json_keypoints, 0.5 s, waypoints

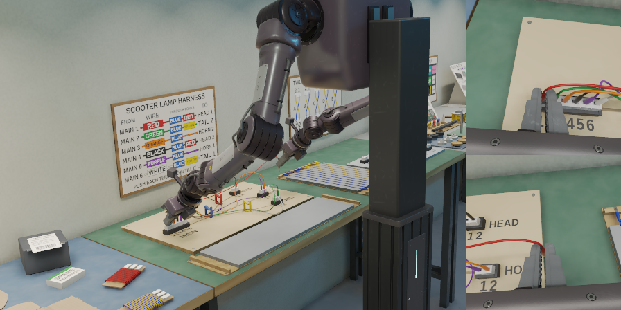R 534 -210 894, 70 9 -71, 13 -99 0, 4. L 471 341 838, 72 9 -69, 13 -99 1, 4. Base. Camera -938 1242 1442, 75 -62 -24, -65 -76 -5
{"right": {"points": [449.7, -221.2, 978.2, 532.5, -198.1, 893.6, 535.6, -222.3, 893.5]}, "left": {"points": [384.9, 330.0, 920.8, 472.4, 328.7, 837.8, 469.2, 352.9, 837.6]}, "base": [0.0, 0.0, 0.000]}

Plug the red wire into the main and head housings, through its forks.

{"right": {"points": [450.9, -219.9, 978.1, 533.9, -199.1, 893.3, 536.4, -218.9, 893.3]}, "left": {"points": [387.4, 333.8, 925.2, 472.8, 332.4, 840.3, 470.4, 352.2, 839.9]}}
